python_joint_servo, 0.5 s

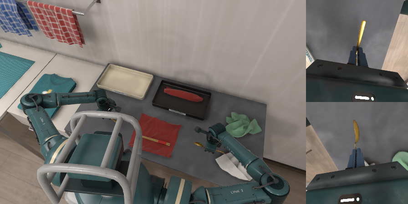R joints 100 66 -118 114 -94 72 -42, 399 -312 82, 0 -1 -100, 100 -1 0, 2. L joints 98 61 -115 114 86 -71 -52, 405 275 81, 1 0 -100, -97 26 -1, 6. Torso joints 445. Base. Camera -62 -192 1122, 52 21 -83, 33 -94 -3
right.servo_j([1.748, 1.154, -2.052, 1.984, -1.642, 1.255, -0.740])
right.gripper.move(0.002)
left.servo_j([1.711, 1.064, -2.014, 1.994, 1.494, -1.243, -0.906])
left.gripper.move(0.006)
torso.move(0.445)
base.move(0.000, 0.000, 0.000)

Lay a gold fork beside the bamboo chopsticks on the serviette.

right.servo_j([1.730, 1.159, -2.029, 1.984, -1.646, 1.264, -0.742])
right.gripper.move(0.000)
left.servo_j([1.680, 0.775, -1.955, 2.001, 1.510, -1.252, -0.521])
left.gripper.move(0.005)
